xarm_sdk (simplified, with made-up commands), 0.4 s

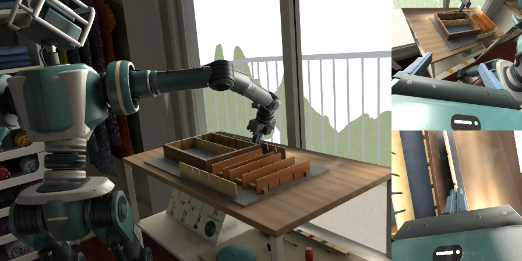R 310 -664 53, 41 29 -87, 58 -82 0, 3. L 363 66 270, -10 -86 -50, -99 8 7, 110. Base. Camera -1193 -496 479, 97 5 -23, 2 -99 -11
right.set_servo_cartesian([309.5, -664.3, 52.6, 179.7, -30.0, 35.5])
right.set_gripper_position(20)
left.set_servo_cartesian([362.9, 66.0, 270.0, 172.1, -59.6, -87.8])
left.set_gripper_position(850)
base.move(0.0, 0.0, 0.0)

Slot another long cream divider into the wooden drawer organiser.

right.set_servo_cartesian([309.5, -664.3, 77.3, 179.6, -29.9, 35.5])
right.set_gripper_position(4)
left.set_servo_cartesian([362.9, 66.0, 270.0, 172.1, -59.6, -87.7])
base.move(-0.1, 0.1, 0.0)
